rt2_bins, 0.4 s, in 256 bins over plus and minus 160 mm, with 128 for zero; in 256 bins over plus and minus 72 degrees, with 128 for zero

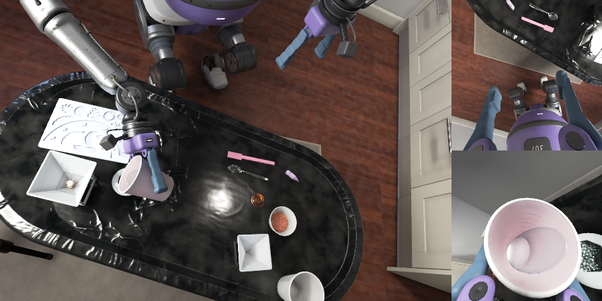R 623 -446 650, 95 -14 -29, -32 -40 -86, 86. L 512 -46 853, 0 0 -100, 0 -100 0, 100. Camera 763 -483 1270, -23 36 -90, 42 87 24

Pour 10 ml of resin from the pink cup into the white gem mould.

0 128 127 128 132 125 126 39 128 128 128 128 128 128 0
